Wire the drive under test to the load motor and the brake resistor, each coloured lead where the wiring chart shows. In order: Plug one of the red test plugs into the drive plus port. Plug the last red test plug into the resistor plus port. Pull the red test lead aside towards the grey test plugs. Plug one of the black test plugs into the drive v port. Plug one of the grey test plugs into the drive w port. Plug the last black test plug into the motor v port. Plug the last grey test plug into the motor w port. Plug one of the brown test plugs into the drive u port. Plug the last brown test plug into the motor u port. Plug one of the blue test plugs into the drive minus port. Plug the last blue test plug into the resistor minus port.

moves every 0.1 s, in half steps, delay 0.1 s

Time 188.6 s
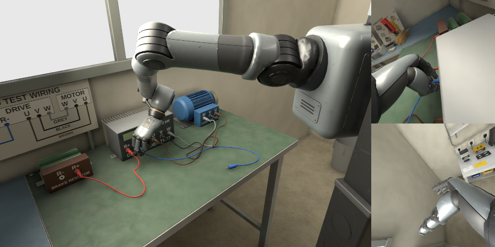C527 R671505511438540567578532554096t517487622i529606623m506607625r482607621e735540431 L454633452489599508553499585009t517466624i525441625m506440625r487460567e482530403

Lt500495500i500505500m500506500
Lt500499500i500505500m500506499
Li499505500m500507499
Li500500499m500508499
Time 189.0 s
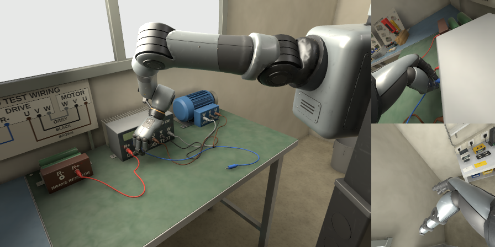C527 R671505511438540567578532554096t517487622i529606623m506607625r482607621e735540431 L454633452489599508553499585004t516465624i524445625m506444626r487460567e482529403

L499500503t500499499
L498500507t501492497i500505498m500505497
L495500510t502479493i499512497m500510494r500500498
L492500514t504469487i499517494m500515491r500500497
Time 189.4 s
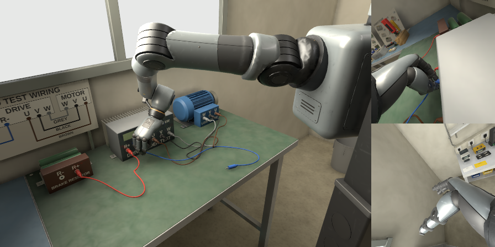C527 R671505511438540567578532554096t517487622i529606623m506607625r482607621e735540432 L454633452489599508553499585001t516464623i524446625m506447626r487460567e482530403

L490498519502498499500t506466484i498519492m500516490e500504511
L487500522i498520491r500500497e500500513
L486500526504502499500i498521491m500516490r500500497
R498502505 L487500528509502495500
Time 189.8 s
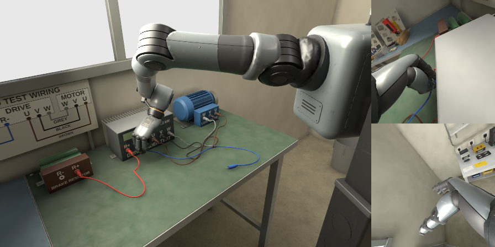C527 R671505510438540567578532554096t517487622i529606623m506607625r482607621e735540432 L454633453490599507552499586000t514460623i524444626m506449625r487459563e482530405

L487500528512502491500i498523490r500500497
L489502523513502489500
R496500506 L490500525515502488500
L491502529r500499497
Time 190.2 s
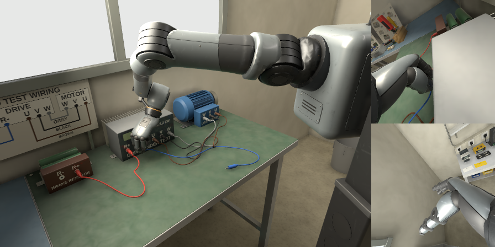C527 R672504510437539567578532554096t517487622i529606623m506607625r482607621e735540432 L453633454497599513551491585000t514459622i524443626m506449625r487459560e482529403

R497502510 L492502531504502501500
L494502530497502510500
L494502530493504515500r500499499
L492500531494504513500
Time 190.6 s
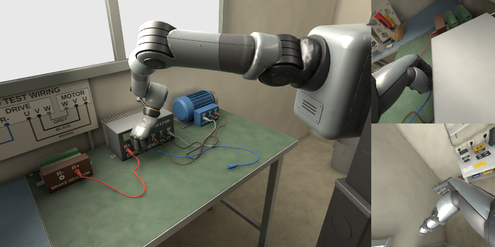C527 R672504510438539567578532554096t517487622i529606623m506607625r482607621e735540432 L453633454495599511551493586000t514459622i524442627m506449624r487458557e482530405

R495502508 L491502529497502510500
hold
hold
hold
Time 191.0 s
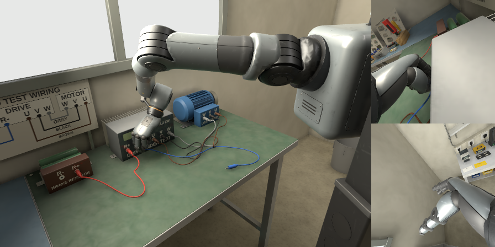C527 R672504510438539567578532554096t517487622i529606623m506607625r482607621e735540432 L453633454490599507552500586000t513458622i524442627m506449624r486458557e482531406

L493502522
L496502518
L500502511
L504502505t507472486m500515491
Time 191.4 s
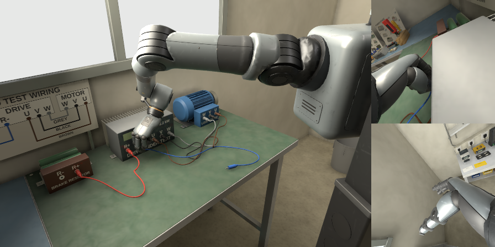C527 R672504510438540567578532554096t517487622i529606623m506607625r482607621e735540432 L453633454489599507552499585000t514458622i524442627m506449624r486458557e482531405

L505502502t506481491i499517493m500508494r500500502
R498502505 L504500501t504499499i500502498m500495499r500502506
L505500502t502513501i501490499m500486500r500502508
Lt502516502i501488500m500485501r500501506
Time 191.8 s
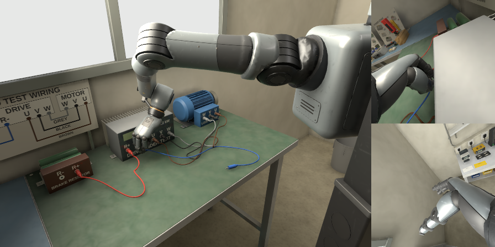C527 R671505511438540568578532553096t517487622i529606623m506607625r482607621e735540431 L454633454489599508553498585003t517460622i525439626m506443624r487460562e482530405

R501500502 L500496500t500515502i501492498m500487501r500500505
R498500501 L500492494t500506501i500498499m500492501
L503484490t500501500m500499500
L507476489501498502500t500501500i500499500m500501500
